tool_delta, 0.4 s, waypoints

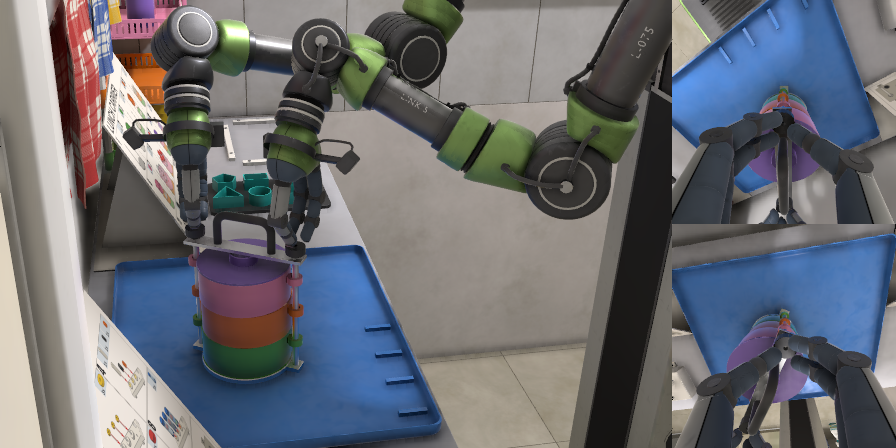R -185 539 1088, 0 100 1, -14 -1 99, 7, tips 0 -11 144, 12 13 146, -12 14 146. L -44 538 1039, 0 100 1, -43 1 -90, 6, tips 0 12 143, 12 -10 145, -12 -11 145. Base. Camera 761, 1 45 89, 100 -2 0

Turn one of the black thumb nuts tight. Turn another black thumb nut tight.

R500499508501500469505t500495502i500501501m500501501 L500500508499500468506t500503502i500496502m500497502 B500500500
